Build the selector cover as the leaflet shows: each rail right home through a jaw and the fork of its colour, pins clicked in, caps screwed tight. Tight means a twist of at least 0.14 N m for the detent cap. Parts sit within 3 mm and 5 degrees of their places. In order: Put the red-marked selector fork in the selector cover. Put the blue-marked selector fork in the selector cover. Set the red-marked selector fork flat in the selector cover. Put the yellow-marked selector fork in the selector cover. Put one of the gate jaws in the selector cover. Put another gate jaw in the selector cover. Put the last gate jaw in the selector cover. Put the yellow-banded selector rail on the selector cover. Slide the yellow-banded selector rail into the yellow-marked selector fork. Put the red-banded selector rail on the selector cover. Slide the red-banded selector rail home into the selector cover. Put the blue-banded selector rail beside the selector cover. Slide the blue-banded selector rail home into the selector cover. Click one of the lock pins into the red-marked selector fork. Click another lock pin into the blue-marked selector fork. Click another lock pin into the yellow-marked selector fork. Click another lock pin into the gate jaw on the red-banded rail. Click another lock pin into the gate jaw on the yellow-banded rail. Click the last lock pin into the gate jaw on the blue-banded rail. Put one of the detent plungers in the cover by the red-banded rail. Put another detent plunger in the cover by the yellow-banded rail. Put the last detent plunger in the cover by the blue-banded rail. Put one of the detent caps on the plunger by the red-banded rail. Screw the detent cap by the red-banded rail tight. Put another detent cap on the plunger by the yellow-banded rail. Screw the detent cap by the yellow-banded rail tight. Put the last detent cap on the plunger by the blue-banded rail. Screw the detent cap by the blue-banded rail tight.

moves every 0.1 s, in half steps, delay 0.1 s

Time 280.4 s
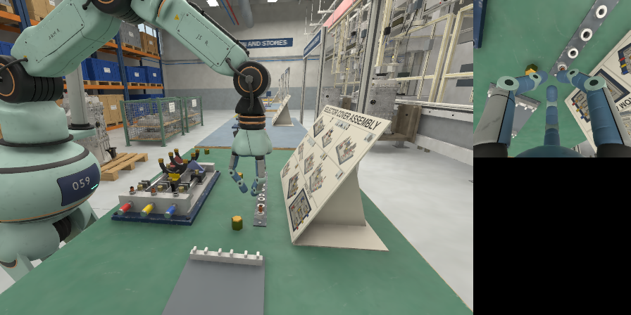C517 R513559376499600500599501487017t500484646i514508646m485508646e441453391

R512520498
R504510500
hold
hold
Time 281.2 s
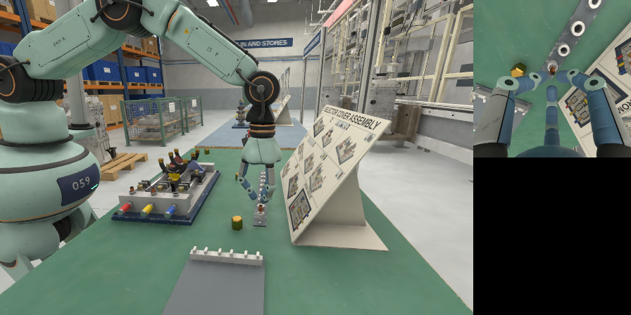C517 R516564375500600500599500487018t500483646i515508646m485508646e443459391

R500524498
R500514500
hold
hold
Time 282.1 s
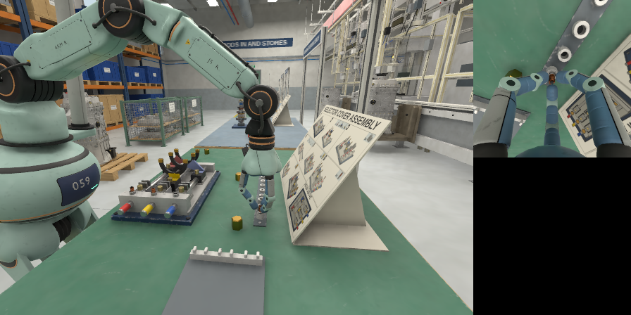C517 R516569375500600501599500486011t500487647i512507646m488507646e444460390

Rt500505500i496498500m504498500
Rt500505500i496498500m504498500
Rt500502498i497498498m503498498
Rt500505496i492495495m508495495
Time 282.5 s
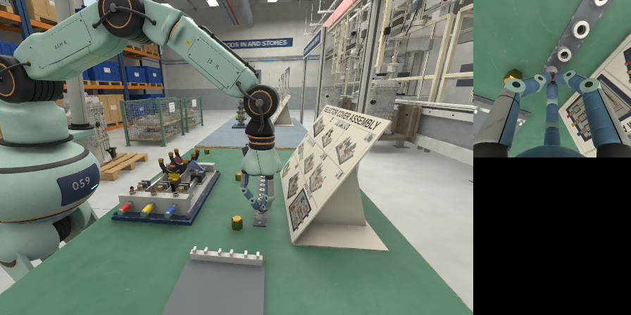C517 R516569375501600501599500486006t500490647i510506647m490506647e444460390

Rt500509494i488492491m513492491
Rt500510495i487493492
R500492500
R500478500i488494493
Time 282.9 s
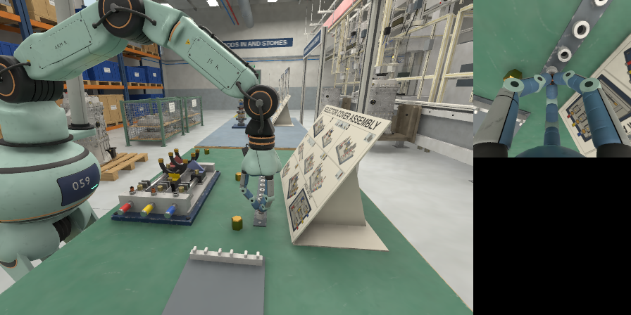C517 R516568375501600501599500486004t500491646i509505646m491505646e444460391

R494468500
R482466501
R462468503
R438470504
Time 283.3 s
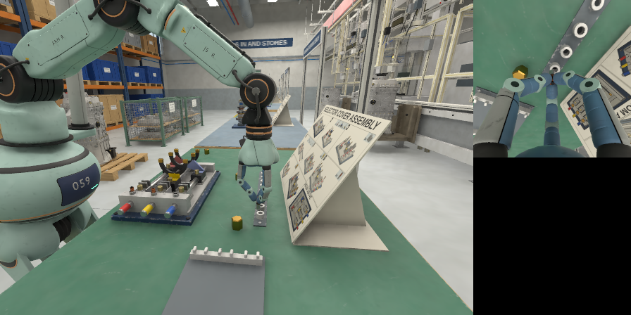C517 R512561376501600501599499486004t500491646i509505646m491505646e440452391

R414470505500500502500
R394468506
R386468506
R382470506
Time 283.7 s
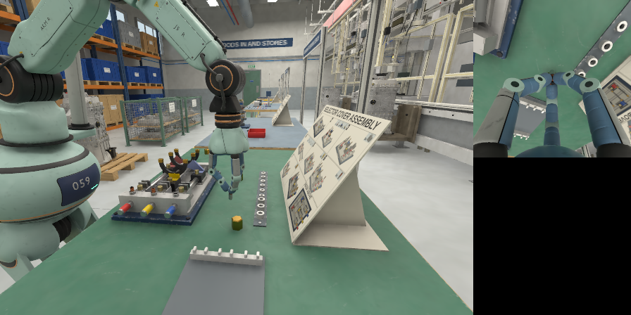C517 R490555377501600500599499486004t500491646i509505646m491505646e429433392

R394474506500498504500
R404476507
R422482505
R434488504
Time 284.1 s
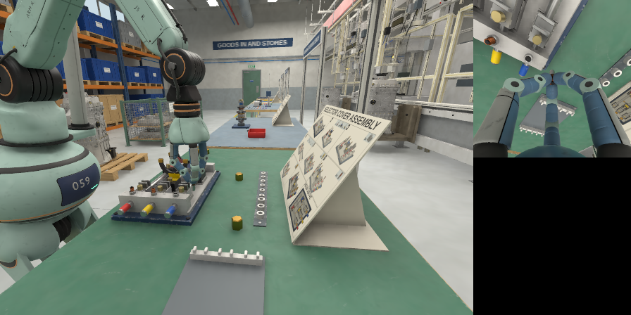C517 R470550378500600500599500487004t500491646i509505646m491505646e417421393

R452498502
R470506501
R486508500
hold
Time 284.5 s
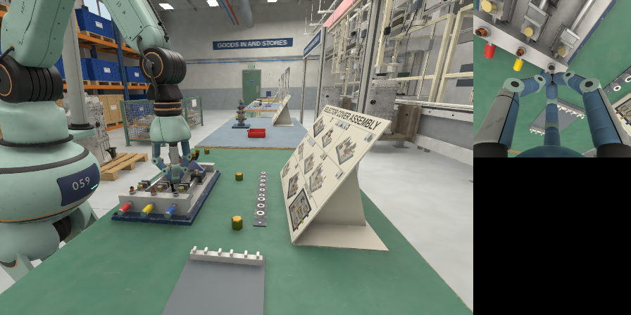C517 R462551378500600500599500487004t500491646i509505646m491505646e413418393

hold
hold
R502502500m513494492
R502508502
R502510502498500498500
